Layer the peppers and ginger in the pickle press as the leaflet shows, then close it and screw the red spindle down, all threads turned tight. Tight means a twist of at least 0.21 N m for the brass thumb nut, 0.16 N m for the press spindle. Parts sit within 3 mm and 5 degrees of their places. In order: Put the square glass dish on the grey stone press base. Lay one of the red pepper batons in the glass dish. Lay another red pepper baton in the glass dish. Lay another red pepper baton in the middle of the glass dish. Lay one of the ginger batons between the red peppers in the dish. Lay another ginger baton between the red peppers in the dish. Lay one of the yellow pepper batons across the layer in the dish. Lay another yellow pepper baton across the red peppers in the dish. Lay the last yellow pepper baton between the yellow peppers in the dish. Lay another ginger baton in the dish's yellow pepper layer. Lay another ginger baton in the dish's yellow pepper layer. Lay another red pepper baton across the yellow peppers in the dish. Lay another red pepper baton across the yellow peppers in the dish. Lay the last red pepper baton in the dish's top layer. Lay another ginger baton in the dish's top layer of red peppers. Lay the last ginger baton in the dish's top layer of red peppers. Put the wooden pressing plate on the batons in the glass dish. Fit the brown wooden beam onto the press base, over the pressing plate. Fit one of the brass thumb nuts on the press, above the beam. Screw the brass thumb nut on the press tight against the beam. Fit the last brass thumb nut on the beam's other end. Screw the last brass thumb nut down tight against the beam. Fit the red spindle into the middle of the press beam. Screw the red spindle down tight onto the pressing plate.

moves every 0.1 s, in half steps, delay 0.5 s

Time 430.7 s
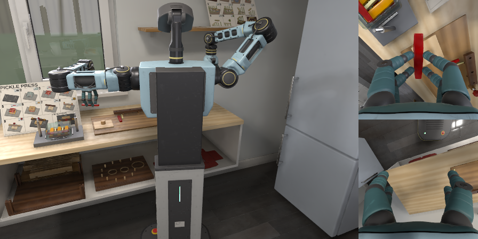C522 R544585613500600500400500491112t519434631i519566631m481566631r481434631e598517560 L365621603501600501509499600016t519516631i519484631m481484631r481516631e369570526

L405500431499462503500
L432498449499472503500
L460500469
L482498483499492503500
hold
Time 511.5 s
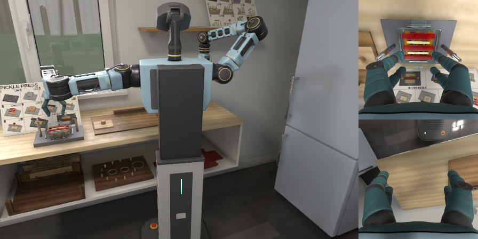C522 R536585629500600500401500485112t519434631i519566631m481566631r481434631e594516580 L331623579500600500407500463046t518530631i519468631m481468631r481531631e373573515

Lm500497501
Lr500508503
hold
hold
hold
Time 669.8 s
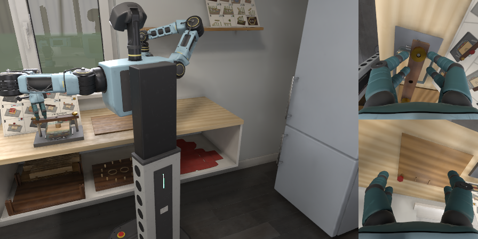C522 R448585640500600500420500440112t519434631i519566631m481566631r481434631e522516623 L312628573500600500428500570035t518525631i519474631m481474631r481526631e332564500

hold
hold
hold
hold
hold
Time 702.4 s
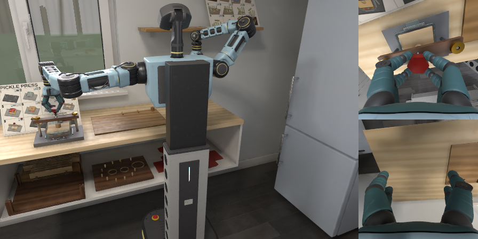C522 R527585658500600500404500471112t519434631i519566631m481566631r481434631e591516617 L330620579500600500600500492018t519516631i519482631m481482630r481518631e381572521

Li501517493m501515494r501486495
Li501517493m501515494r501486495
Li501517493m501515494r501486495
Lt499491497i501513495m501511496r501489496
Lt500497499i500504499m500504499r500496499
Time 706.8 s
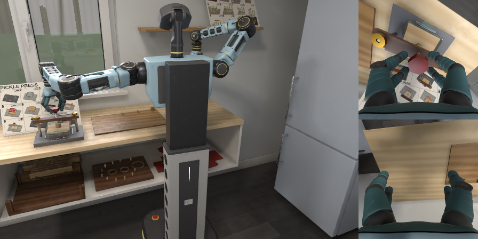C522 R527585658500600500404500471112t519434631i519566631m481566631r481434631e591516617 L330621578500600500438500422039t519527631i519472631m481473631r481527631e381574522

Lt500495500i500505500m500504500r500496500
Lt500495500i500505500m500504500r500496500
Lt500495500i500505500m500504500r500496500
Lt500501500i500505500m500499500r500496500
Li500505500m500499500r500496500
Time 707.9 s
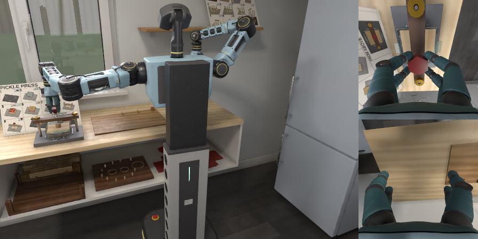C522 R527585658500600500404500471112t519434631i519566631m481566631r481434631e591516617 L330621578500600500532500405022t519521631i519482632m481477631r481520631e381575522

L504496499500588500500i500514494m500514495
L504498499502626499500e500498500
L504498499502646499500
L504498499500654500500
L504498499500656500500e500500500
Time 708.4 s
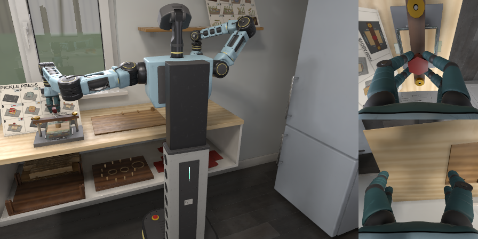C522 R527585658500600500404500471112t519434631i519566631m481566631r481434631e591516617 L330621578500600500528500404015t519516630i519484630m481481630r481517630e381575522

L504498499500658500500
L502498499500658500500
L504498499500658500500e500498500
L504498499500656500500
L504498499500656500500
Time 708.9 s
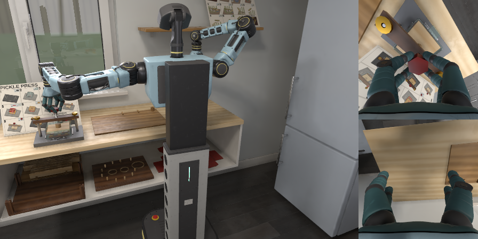C522 R527585658500600500404500471112t519434631i519566631m481566631r481434631e591516617 L330621578500600500443500418015t519516630i519484630m481481630r481517630e381574522

L504498499500656500500e500500500
L504498499500658500500
L504498499501658502500
L504498499501658502500e500502500
L504498499500656500500
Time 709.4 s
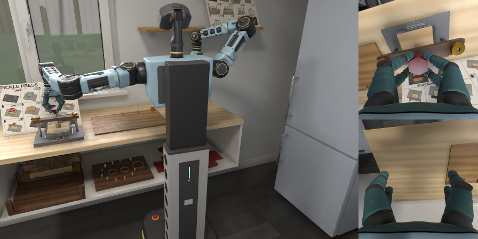C522 R527585658500600500404500471112t519434631i519566631m481566631r481434631e591516617 L330621578500600500400500496015t519516630i519485630m481481630r481517630e381574522

L504498499500656500500
L504498499500656500500e500498500
L504498499500658500500
L504498499500658500500
L504498499500658500500e500498500
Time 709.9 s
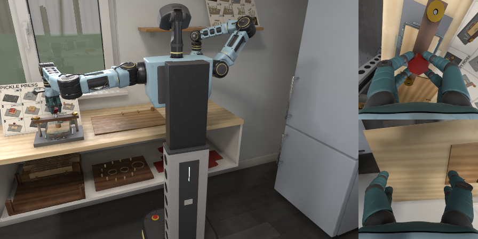C522 R527585658500600500404500471112t519434631i519566631m481566631r481434631e591516617 L330622578500600500453500588015t519516630i519485630m481481630r481517630e381574521

L504498499500656500500
L504498499502656499500
L504498499500656500500e500500500
L504498499500658500500
L504498499500658500500
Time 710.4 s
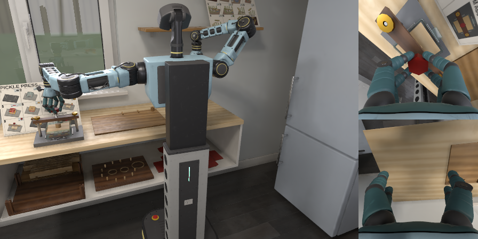C522 R527585658500600500404500471112t519434631i519566631m481566631r481434631e591516617 L330622578500600500542500591015t519516630i519485630m481481630r481517630e381573521

L503498497500658500500e500500500
L503498497500650500500
L503498497500612500500
hold
hold
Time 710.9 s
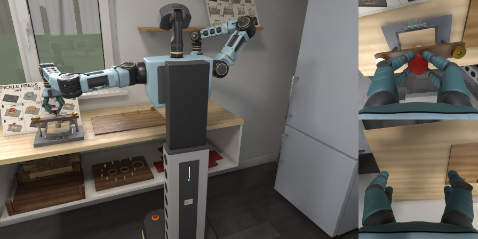C522 R527585658500600500404500471112t519434631i519566631m481566631r481434631e591516617 L330622579500600500600500502015t519516630i519484630m481481630r481517630e381572521

hold
hold
hold
Lr500487495
Lt499496499i500508497m500509497r500492497
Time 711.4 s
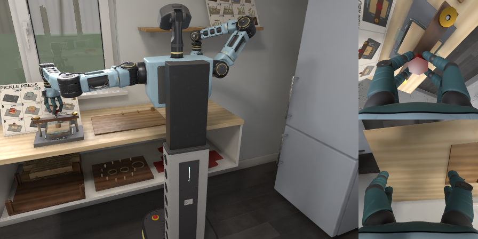C522 R527585658500600500404500471112t519434631i519566631m481566631r481434631e591516617 L330622579500600500579500438015t519516630i519484630m481481630r481517630e381572521

Lt499505501i500497500m500499500r500502500
Lt499511501i500490501m500493501r500509501
Lt500511501i500488501m500492501r500510501
Lt500510500i500488500m500492500r500510500
Lt500505500i500493500r500505500
Lt500501500i500498500m500498500
L503498501500494500500t500499500i500501500
L504496499500456500500m500501500r500499500
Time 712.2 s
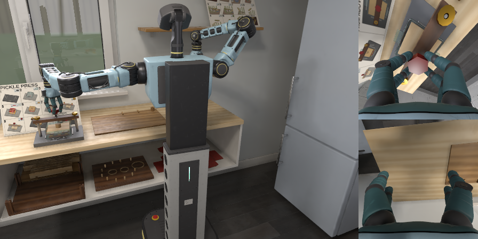C522 R527585658500600500404500471112t519434631i519566631m481566631r481434631e591516617 L330622578500600500578500437030t518524631i519478631m481477631r481523631e381572521

L504496499500410500500e502508499
L504498499500374500500
L502498499500354500500
L502498499500348500500e502506499
L504498499501344502500
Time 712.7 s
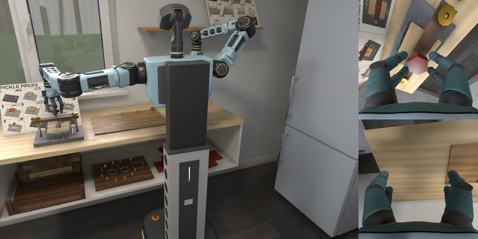C522 R527585658500600500404500471112t519434631i519566631m481566631r481434631e591516617 L330622578500600500581500441039t519528631i519472631m481472631r481528631e381572521

L504498499501344502500
L503498497501344502500e500504500
L503498497500344500500
L503498497500344500500
L504498499500344500500e499504503
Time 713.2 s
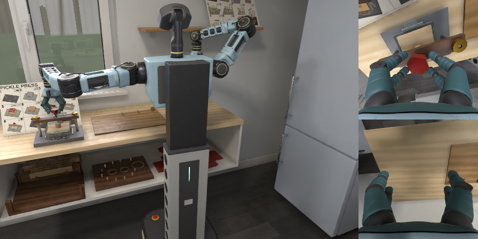C522 R527585658500600500404500471112t519434631i519566631m481566631r481434631e591516617 L330622579500600500597500525039t519528631i519472631m481472631r481527631e381573522

L502498499500344500500
L502498499500342500500
L502498499500342500500e499504503
L504498499500342500500
L504496499500344500500
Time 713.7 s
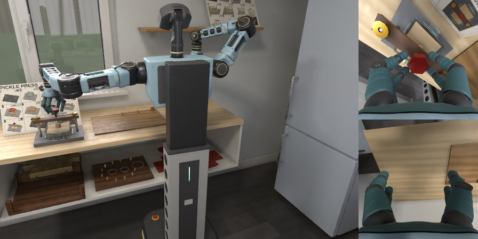C522 R527585658500600500404500471112t519434631i519566631m481566631r481434631e591516617 L330622578500600500529500596039t519528631i519472631m481472631r481527631e381573521

L504498499498344501500e502508499
L504498499498344501500
L502498499498344501500
L502498499500344500500e499504503
L501498497500344500500
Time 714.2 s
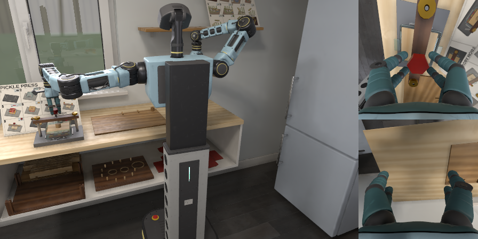C522 R527585658500600500404500471112t519434631i519566631m481566631r481434631e591516617 L330622578500600500433500574039t519528631i519472631m481472631r481527631e381573521

L503498497500344500500
L503498497500342500500e499506503
L504498499500342500500
L504498499500342500500
L502498499500344500500e502506499
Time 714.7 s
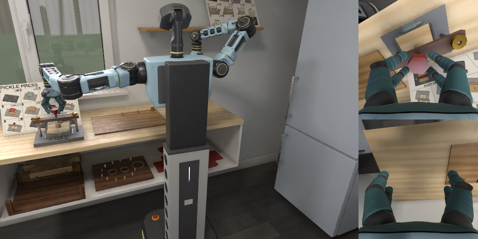C522 R527585658500600500404500471112t519434631i519566631m481566631r481434631e591516617 L330622579500600500402500482039t519528631i519472631m481472631r481527631e381574522

L502498499500344500500
L502498499500352500500t500495500i500505500m500505500r500496500
L504498499500388500500
Lt500495500i500505500r500496500
Lt500495500i500505500m500505500r500496500
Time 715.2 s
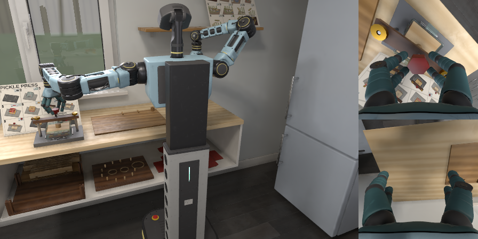C522 R527585658500600500404500471112t519434631i519566631m481566631r481434631e591516617 L330622578500600500464500407039t519528631i519472631m481472631r481527631e381575522

Lt500495500i500505500m500505500r500496500
Lt500495500i500505500r500496500
Lt500495500i500505500m500505500r500496500
Lt500495500i500501500m500505500r500501500
Lt500497499i500506498m500505498r500495498
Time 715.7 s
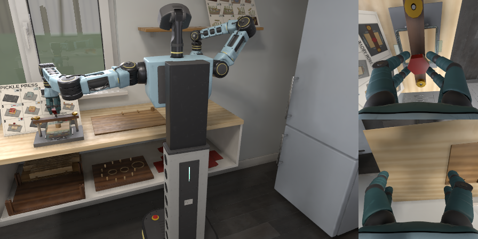C522 R527585658500600500404500471112t519434631i519566631m481566631r481434631e591516617 L330622579501600500531500405028t519522631i519478631m481477631r481523631e381575522

Lt500494497i500512495m500511496r500488496
L501498497500506500500t500490496i500518493m500516493r500482494
L501498497500544500500t500490496e502506499
L503498497501590502500i500516494r500484494
L503498497501628502500
L502498499500646500500e500498500
L502498499500652500500
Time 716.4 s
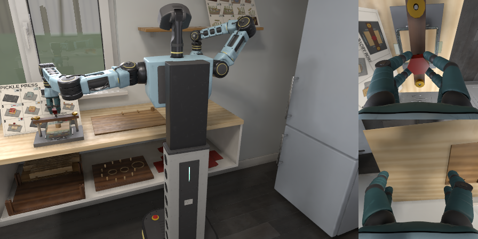C522 R527585658500600500404500471112t519434631i519566631m481566631r481434631e591516617 L330622579501600500531500405019t519517631i519482631m481482631r481519630e381575522

L502498499500656500500e499500503
L502498499500656500500
L502498499500658500500
L502498499500658500500e500498500
L504498499500658500500
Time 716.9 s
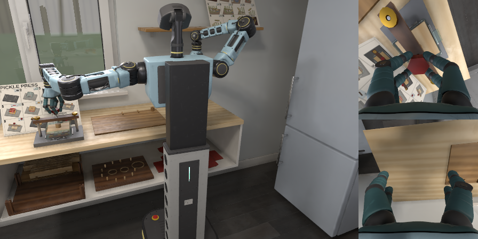C522 R527585658500600500404500471112t519434631i519566631m481566631r481434631e591516617 L330622578500600500460500408018t519516630i519482631m481483630r481519630e381575522

L504498499501656502500
L504498499501656502500e501500497
L504498499500656500500
L504498499500658500500
L504498501500658500500e500498500
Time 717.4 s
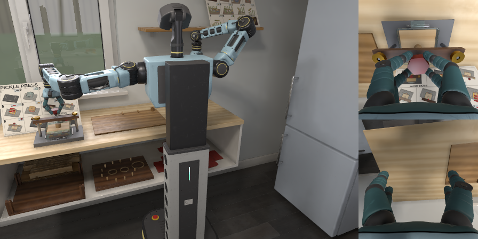C522 R527585658500600500404500471112t519434631i519566631m481566631r481434631e591516617 L330623578501600500401501486018t519516630i519482631m481483630r481519630e381574522

L504498501500658500500
L504498501500656500500e499502503
L504498499500656500500
L506498498500656500500
L506498498500658500500e501498497
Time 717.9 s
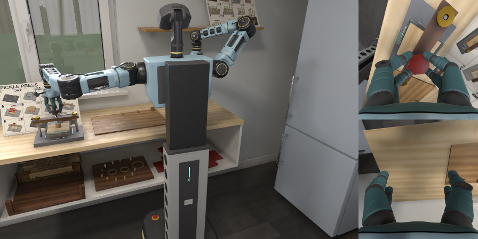C522 R527585658500600500404500471112t519434631i519566631m481566631r481434631e591516617 L330623578500600500436500577018t519516630i519482631m481483630r481519630e381573521

L506498498502658499500
L506498498502658499500e500502500
L506498498500656500500
L506498498500656500500
L504498499500656500500e500498500
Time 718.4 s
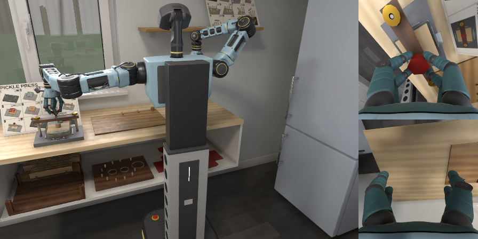C522 R527585658500600500404500471112t519434631i519566631m481566631r481434631e591516617 L330623578500600500532501595018t519516630i519482631m481483630r481519630e381573521

L503498497500658500500
L503498497500658500500e499504503
L503498497500650500500
L503498497500612500500
hold
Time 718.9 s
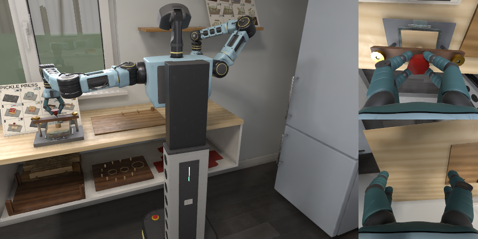C522 R527585658500600500404500471112t519434631i519566631m481566631r481434631e591516617 L330623579500600500598500522018t519516630i519482631m481483630r481519630e381572521

L503496497500530500500
hold
hold
hold
hold
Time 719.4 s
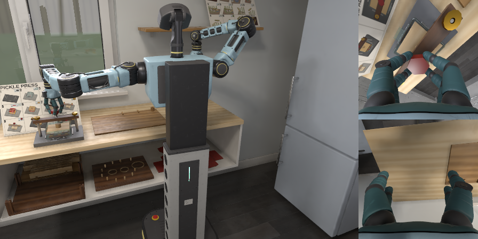C522 R527585658500600500404500471112t519434631i519566631m481566631r481434631e591516617 L330624579500600500582500443018t519516630i519482631m481483630r481519630e381572521

Lt499494498i500512496m500511496r500489496
Lt500498499i500504499m500504499r500496499
Lt500501500i500499500m500499500r500501500
Lt500503500i500497500m500497500r500503500
Lt500505500i500495500m500495500r500505500
Lt500510500i500492500m500492500r500509500
Li500492499r500505500
Lt500505500i500496500
L503500501500492500500i500499500m500498500
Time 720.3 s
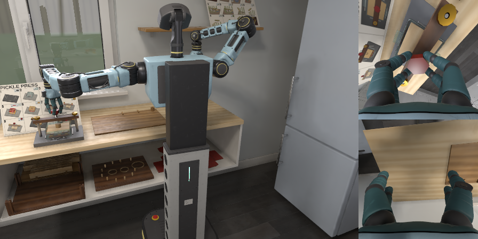C522 R527585658500600500404500471112t519434631i519566631m481566631r481434631e591516617 L330623578500600500577500437021t519517630i519480631m481481631r481520631e381572521

L502498499500454500500
L504498499500410500500e499506503
L504498499500374500500
L504498499500354500500
L502498499500348500500e499504503
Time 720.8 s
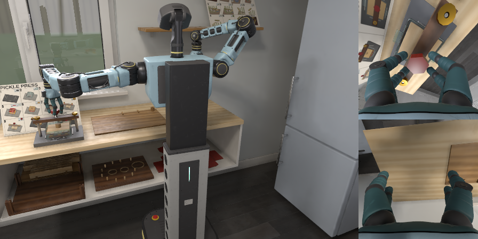C522 R527585658500600500404500471112t519434631i519566631m481566631r481434631e591516617 L330623578500600500577500437039t519527631i519472631m481473631r481527631e381572521

L502498499500344500500
L502498499500344500500
L504498499501344502500e500504500
L504498499501344502500
L503498497501342502500
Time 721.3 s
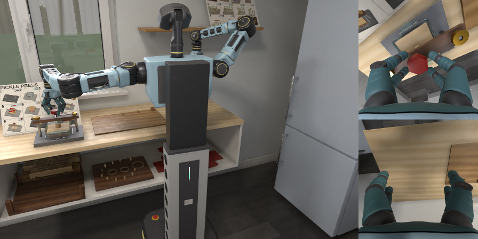C522 R527585658500600500404500471112t519434631i519566631m481566631r481434631e591516617 L330623578500600500600500505038t519527631i519473631m481473631r481527631e381572521

L503498497500342500500e500502500
L503498497500342500500
L504496499500344500500e499506503
L502496499500344500500
L502498499500344500500e498508505
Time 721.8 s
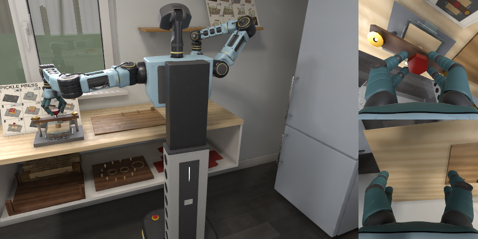C522 R527585658500600500404500471112t519434631i519566631m481566631r481434631e591516617 L330624579500600500557500582038t519527631i519473631m481473631r481527631e381573521

L502498499500342500500
L504498499500342500500
L504498499500342500500e499506503
L504498499500344500500
L502498499500344500500
